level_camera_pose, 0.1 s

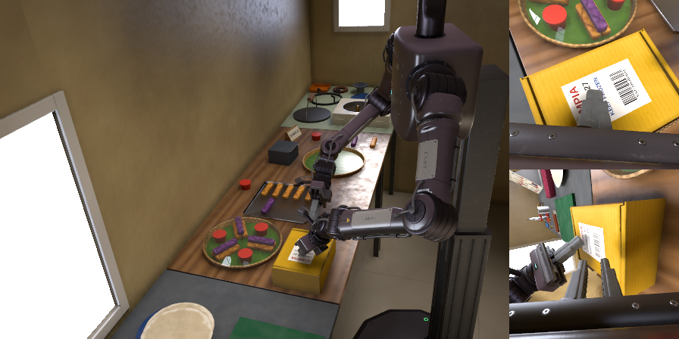R 113 920 1308, -33 48 -82, 18 88 44, 17. L 65 951 1179, -38 79 48, 79 0 62, 0. Base. Camera 1853, -5 48 88, 100 9 0
R528730577467548418518588544017 L516738545462579548579500562000 B500500500

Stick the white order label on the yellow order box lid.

R532723585467547418517588544054 L518738549462579548579500562002
